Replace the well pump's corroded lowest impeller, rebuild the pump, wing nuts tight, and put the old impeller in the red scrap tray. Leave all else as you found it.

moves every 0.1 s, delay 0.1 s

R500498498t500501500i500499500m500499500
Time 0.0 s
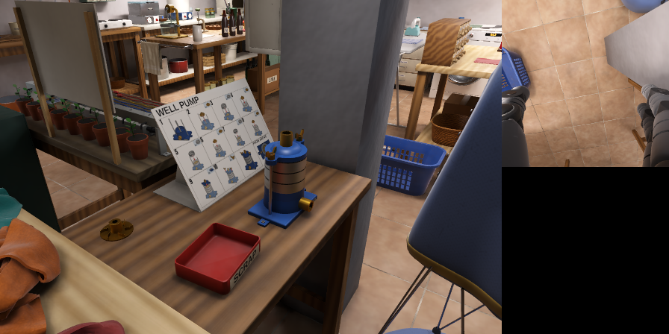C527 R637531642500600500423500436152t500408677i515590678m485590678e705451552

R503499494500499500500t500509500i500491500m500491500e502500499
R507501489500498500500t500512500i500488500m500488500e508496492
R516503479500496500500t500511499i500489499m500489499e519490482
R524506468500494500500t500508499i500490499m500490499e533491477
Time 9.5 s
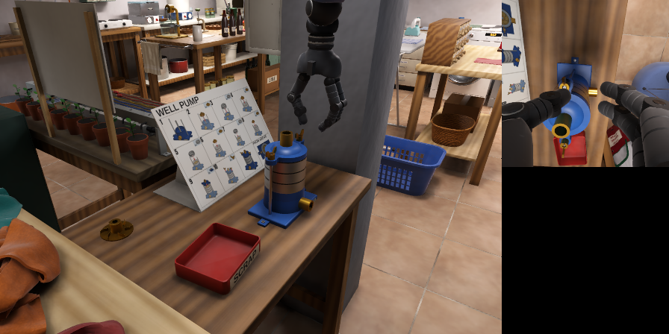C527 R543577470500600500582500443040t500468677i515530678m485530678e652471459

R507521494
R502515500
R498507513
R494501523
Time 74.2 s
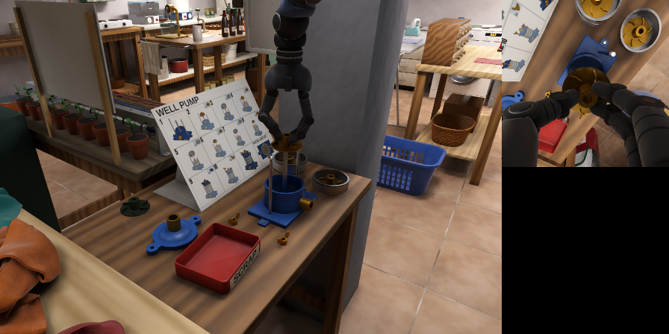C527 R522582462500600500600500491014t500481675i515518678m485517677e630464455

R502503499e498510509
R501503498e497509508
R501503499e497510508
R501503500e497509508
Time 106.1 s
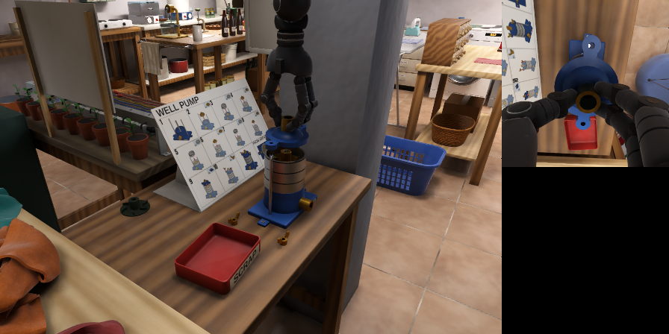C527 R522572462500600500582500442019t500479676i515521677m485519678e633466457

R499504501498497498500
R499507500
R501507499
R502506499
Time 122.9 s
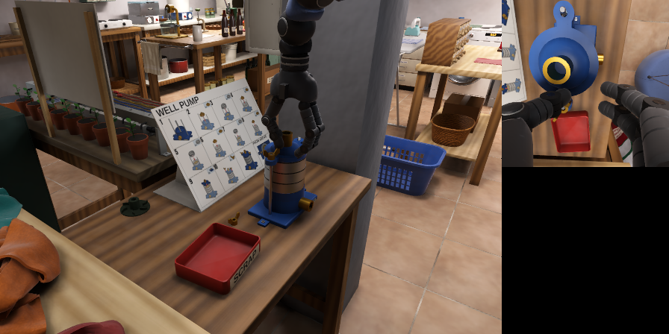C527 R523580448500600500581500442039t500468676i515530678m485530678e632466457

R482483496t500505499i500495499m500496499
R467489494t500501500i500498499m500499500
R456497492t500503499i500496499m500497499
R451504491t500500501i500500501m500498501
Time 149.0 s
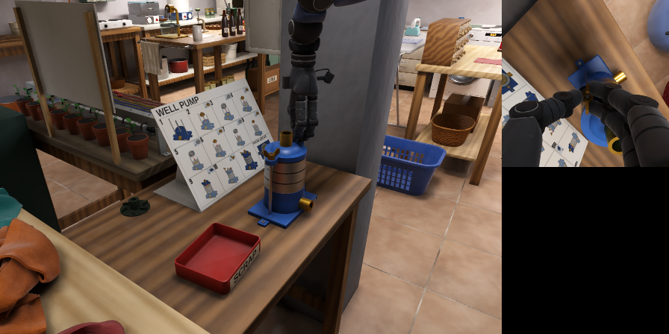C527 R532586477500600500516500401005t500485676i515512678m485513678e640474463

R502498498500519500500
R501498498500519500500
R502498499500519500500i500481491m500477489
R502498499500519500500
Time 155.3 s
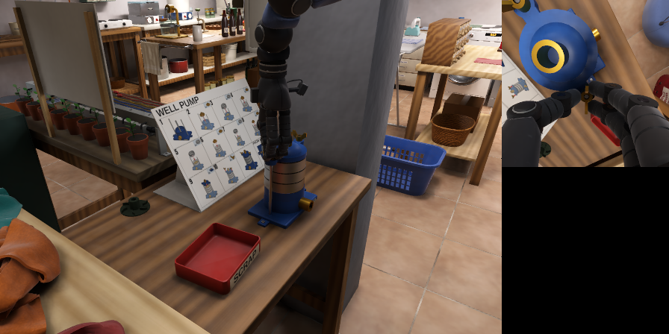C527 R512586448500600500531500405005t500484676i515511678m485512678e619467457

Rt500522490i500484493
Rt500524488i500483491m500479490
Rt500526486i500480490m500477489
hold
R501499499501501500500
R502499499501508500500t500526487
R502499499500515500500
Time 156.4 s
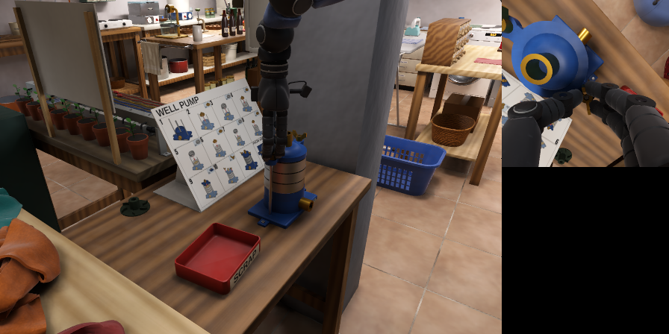C527 R512585448499600500500500400004t500485676i515507677m485515679e620470459

R501500500500515499500
R501500500500509500500
R501500500500507500500
R501500500500507500500
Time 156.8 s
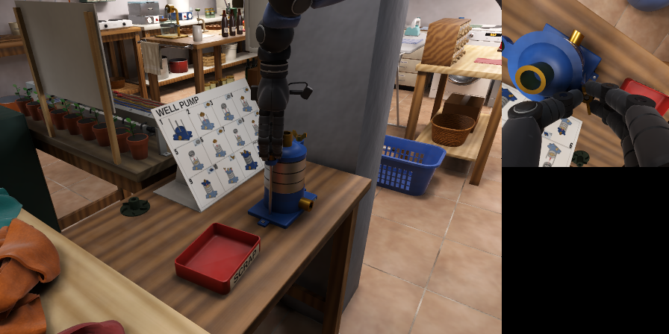C527 R513585448500600500485500401004t500485676i515508677m485516679e620471460

R501500500500507500500
R501500500500508500500
R501500500500512500500
R501500499500517500500t500524488i500487493m500471486
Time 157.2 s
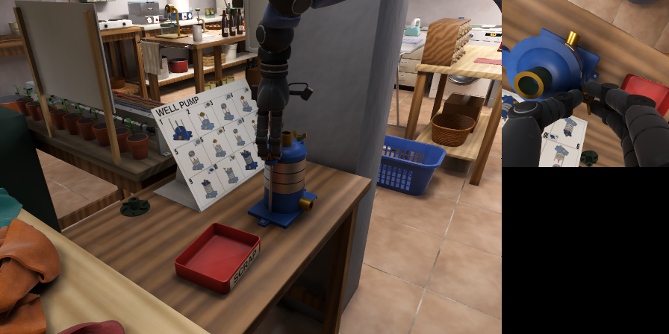C527 R513585448500600500472500404004t500486676i515508677m485516679e620473461

R501500499500519500500e497505504
R501500500500519500500
R502500500500520500500e498497497
R502500500500520500500e498490491
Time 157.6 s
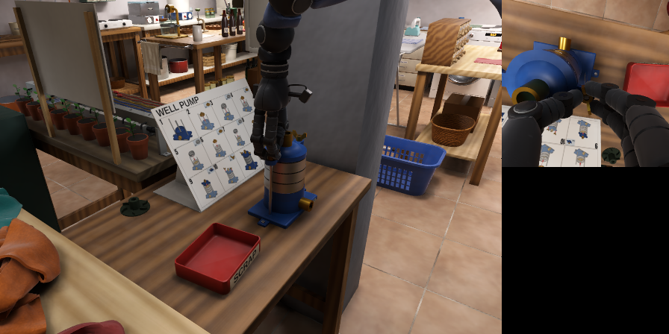C527 R513585448500600500447500415004t500486676i515507676m485516679e620473461

R502500499500519500500i500488494m500469485
R502500500500518500500
R502500500499515500500
R502500500500510500500
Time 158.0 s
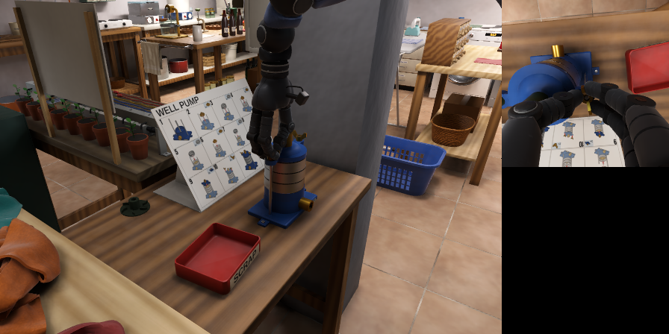C527 R513585448500600500428500431003t500486676i515506676m485517680e621472461

R501500500500508500500i500490496m500467484
R501498499500498500500
hold
hold
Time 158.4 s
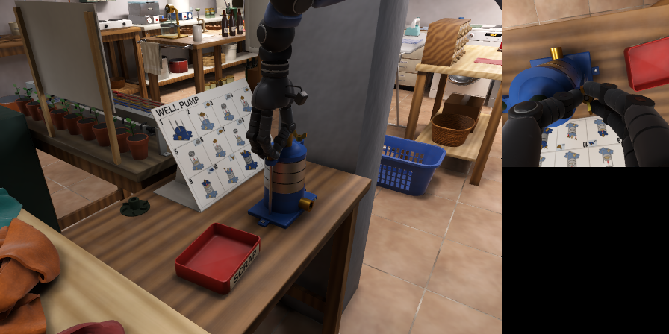C527 R513585448500600500428500430003t500486675i515506676m485517680e620472461

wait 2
Rt500513494i500495497m500481492
R501498500t500501500i500499500m500498500
R501497500t500499500i500501500m500501500
R501495499t500497500i500502500m500502500
R501489499t500497500i500504500m500503499
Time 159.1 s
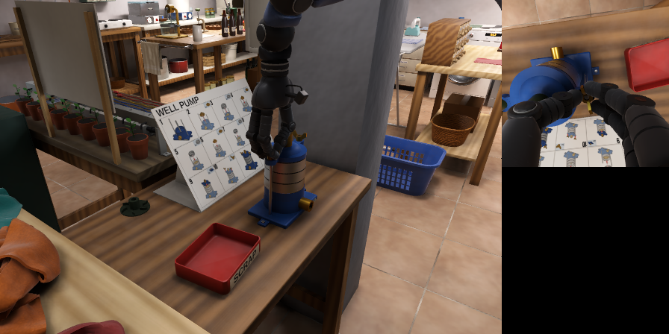C527 R513585448500600500428500431007t500484676i515508677m485520681e621472460

R501480499t500493500i500511500m500506498
R501471499t500488500i500517501m500510498
R501468498t500491501i500515502m500507499
R496477494i500510501m500503499
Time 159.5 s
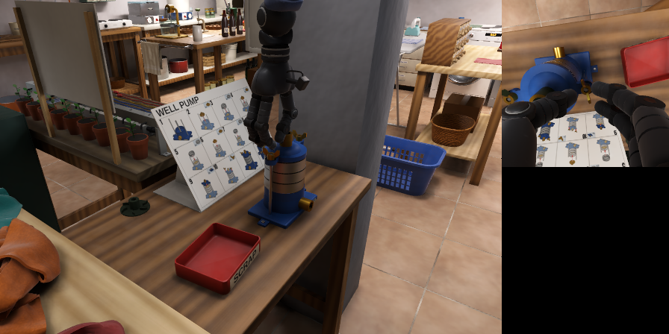C527 R513574447499600500427500431029t500473676i515523677m485528678e623467457

R489489488t500496501i500506501m500502500
R477500479t500496500i500505500
R468507471e462502495
R462513468m500501500e456503494
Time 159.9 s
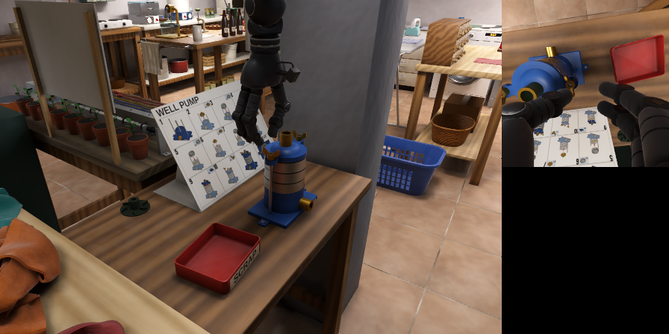C527 R503573439500600500427500431038t500469677i515529678m485529678e612465454

R460515469
R459517473
R458520476
R457521481
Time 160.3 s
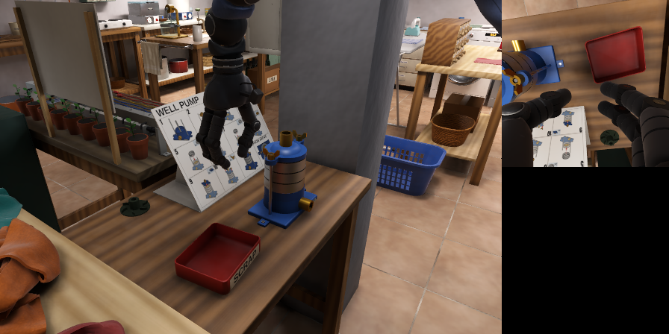C527 R485582427501600500427501431039t500468677i515530678m485530678e591467449

R455522485
R454523492
R454524498e455514484
R455524505
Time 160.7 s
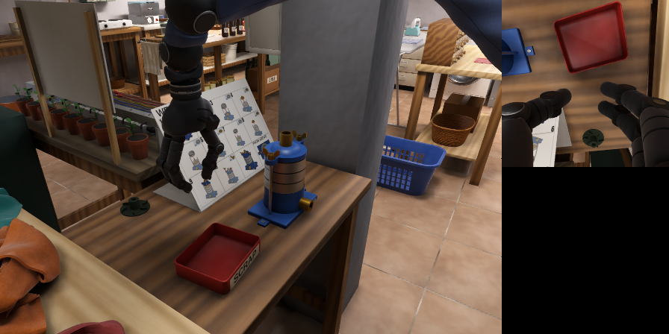C527 R464593423501600500427501431039t500468677i515530678m485530678e569471441

R455523511
R457522518
R459522524
R462521529
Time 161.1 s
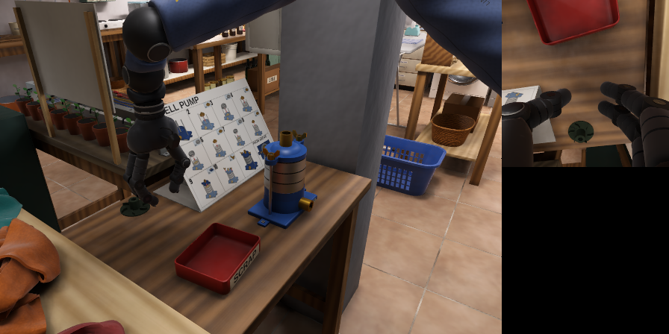C527 R445604430501600500427501431039t500468677i515530678m485530678e552479434

R464519533
R466517537
R469515540
R472513542
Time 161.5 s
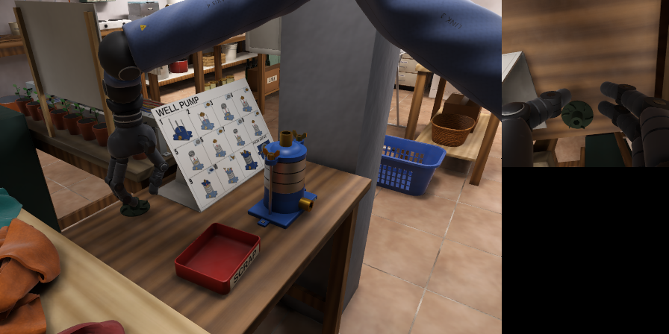C527 R429612446501600499427500431039t500468677i515530678m485530678e538490428

R475510540
R481506531
R489502521
R496498511
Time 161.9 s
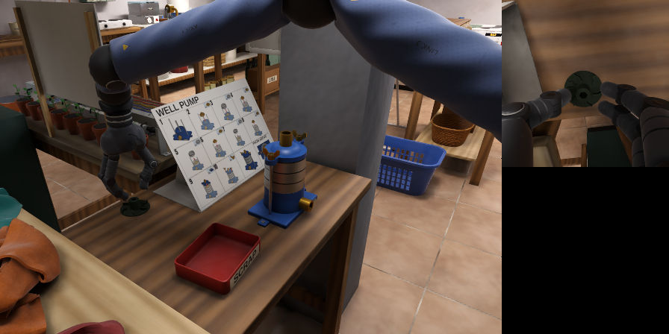C527 R420617460501600499427500431039t500468677i515530678m485530678e529499424

R500497504
hold
hold
R501506500
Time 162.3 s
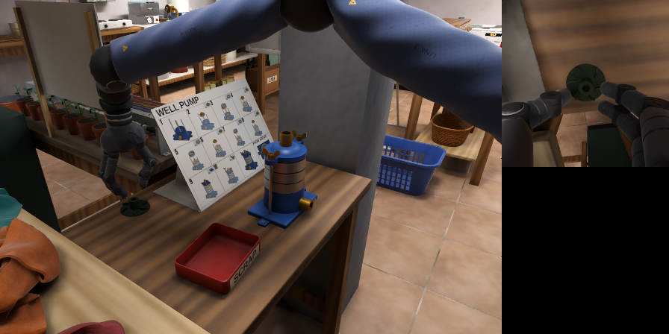C527 R420617461500600500427500431039t500468677i515530678m485530678e529500425

R501513500
R501518500
R501518499
R501514499
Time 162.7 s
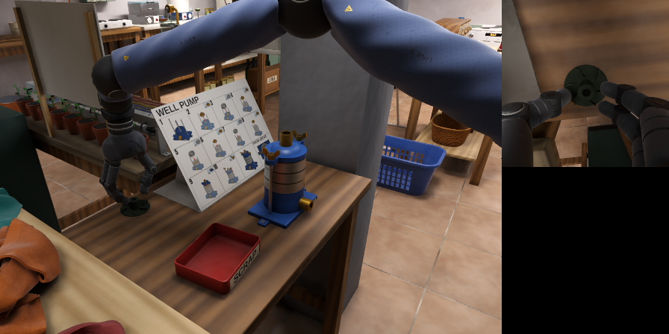C527 R420624461500600500427500431039t500468677i515530678m485530678e527504426

R501508499
R502503499
hold
hold
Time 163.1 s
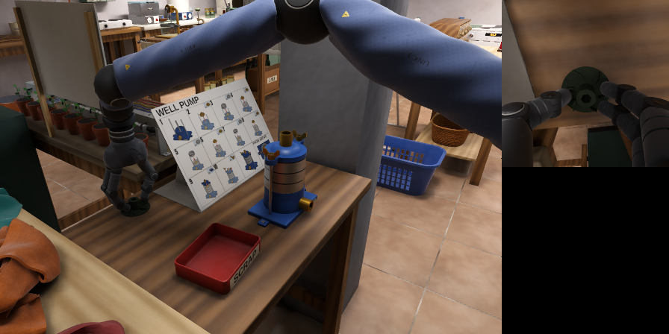C527 R420627461500600500427500431039t500469676i515530678m485530678e527505426

Rt500504500i500496500m500495500
Rt500512500i500488500m500487500
Rt500512500
Rt500512500i500488500m500488500
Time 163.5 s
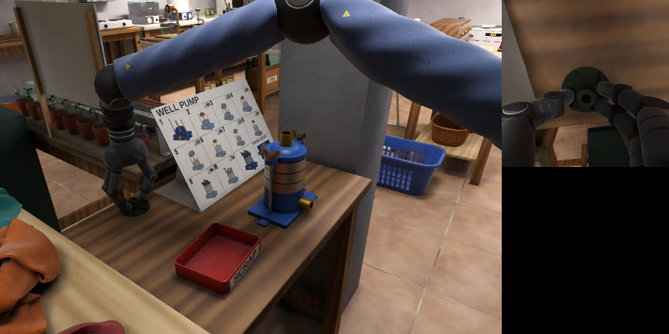C527 R420627461500600500427500431021t500477677i515521678m485520679e527505427

R501498499t500499500i500495500m500498500
Rt500504498i500498499m500495498
Rt500513494i500493496m500489495
Rt500522491i500488494m500485493
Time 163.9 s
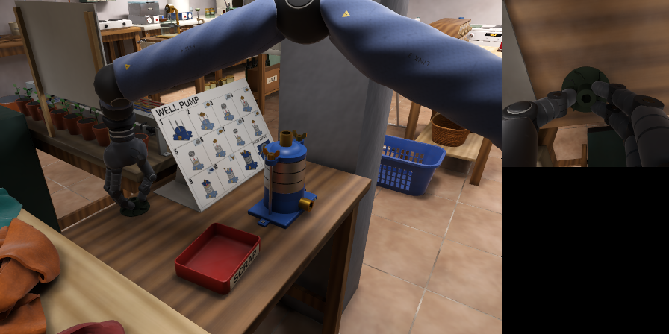C527 R420627461500600500427500431018t500478677i515518678m485518678e527505427

Rt500523490i500486494m500483493
Rt500522491
hold
Rt500516494i500490497m500486495
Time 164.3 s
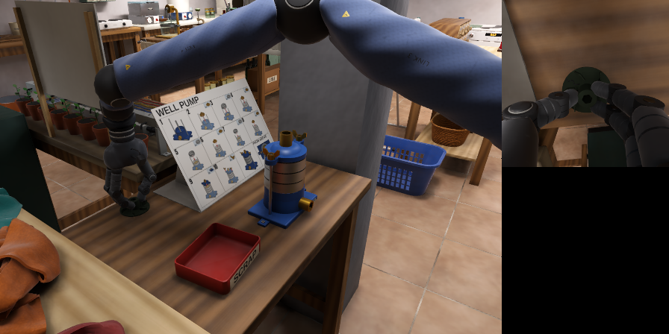C527 R420627461500600500427500431016t500480676i515517677m485519678e527505427

Rt500515494i500491497m500487495
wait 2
R501490499
R501480499
R501467499t500516494i500490496m500486495
R502457499t500518493i500488496m500484494
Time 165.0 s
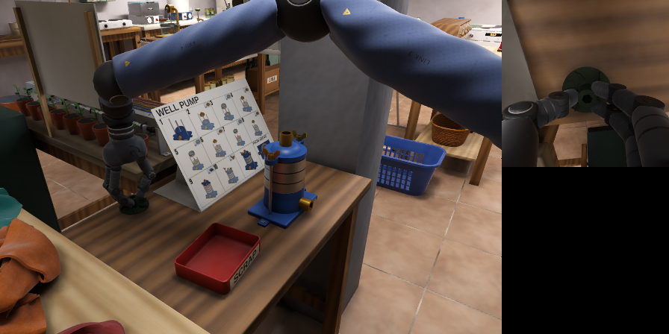C527 R420622461500600500427500431016t500480676i515517677m485519678e528501426

R502453499t500520492i500487495m500483494
R501454499t500521491i500486495m500482493
R501455500
R501454499
